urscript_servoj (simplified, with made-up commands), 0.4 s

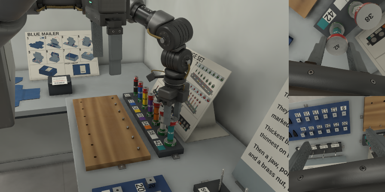R joints 133 27 -89 143 -68 39 -146, 309 -155 386, 0 0 -100, 0 100 0, 110. L joints 93 -4 -116 65 -67 13 95, 580 27 103, 0 0 -100, 91 42 0, 41. Torso joints 844. Base. Camera 172 -653 540, 37 83 -41, 92 -40 3
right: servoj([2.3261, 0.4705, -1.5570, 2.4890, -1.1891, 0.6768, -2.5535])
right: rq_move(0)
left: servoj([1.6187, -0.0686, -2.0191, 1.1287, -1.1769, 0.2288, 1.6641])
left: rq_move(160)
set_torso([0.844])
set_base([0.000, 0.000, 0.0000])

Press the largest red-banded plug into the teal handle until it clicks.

right: servoj([2.3293, 0.4714, -1.5544, 2.4904, -1.1878, 0.6802, -2.5506])
left: servoj([1.6193, -0.0594, -2.0115, 1.1444, -1.1790, 0.2264, 1.6689])
left: rq_move(125)
set_base([0.000, 0.000, 0.0001])
